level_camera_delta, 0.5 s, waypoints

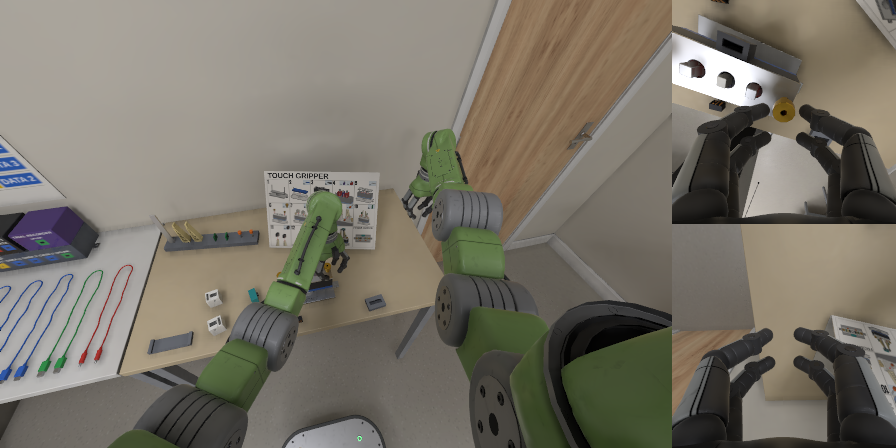R 279 617 621, 0 100 1, -98 1 -22, 22, tips 18 -19 146, 18 19 147, -18 19 146, -18 -19 146. L -19 683 430, 5 100 -7, 84 0 54, 32, tips 18 24 147, 18 -24 147, -18 -23 147, -18 23 147. Base. Camera 818, 0 74 67, 100 0 0

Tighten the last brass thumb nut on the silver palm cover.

R500500500500500500499i500501500m500500500r500500500 L507500515501383500500t500500500m500499500r500500500 B500500500
